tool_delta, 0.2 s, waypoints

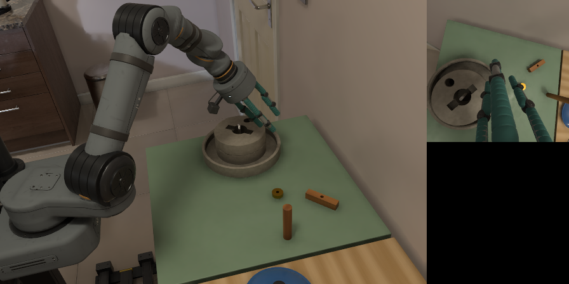R 84 653 946, 51 85 10, 80 -43 -42, 52. Camera 1593, -7 60 80, 99 11 0

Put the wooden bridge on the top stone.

R455557531486501526500
